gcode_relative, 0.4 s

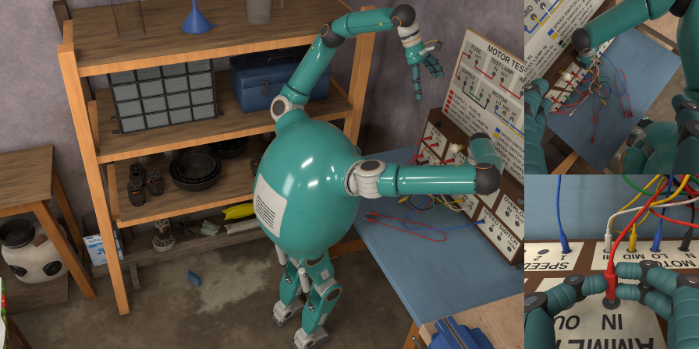R 503 -324 167, 19 -5 -98, 23 97 0, 5, tips 0 -12 128, 12 11 131, -12 10 130. L 283 -174 612, 26 -45 -85, -93 -34 -11, 126, tips 0 75 145, 12 -74 147, -12 -74 147. Base. Camera -855 -965 1350, 41 63 -66, 84 -54 0

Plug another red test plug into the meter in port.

T1 G91 G1 X2.8 Y-0.9 Z0.5 A0.0 B0.0 C0.0 S0.0
M100 (base) -0.3 0.0 0.0
